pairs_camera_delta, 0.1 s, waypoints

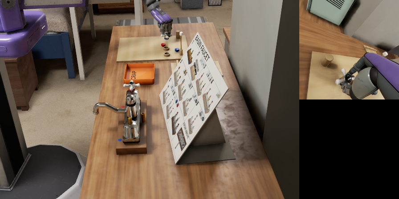R 82 -336 1987, 4 85 53, 78 30 -54, 1, tips 15 35 122, 16 68 123, 6 33 80, -8 30 73, -16 30 63. Camera 824, -4 -85 -53

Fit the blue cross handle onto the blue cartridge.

position x=-1 y=-8 z=-5 rotation rx=-0.4 ry=+0.0 rz=+0.1 grip=-1 thumb thumb_x=+1 thumb_y=+15 thumb_z=-5 index index_x=+2 index_y=-14 index_z=-2 middle middle_x=+0 middle_y=-1 middle_z=-6 ring ring_x=+0 ring_y=-2 ring_z=-6 little little_x=+0 little_y=+0 little_z=-4
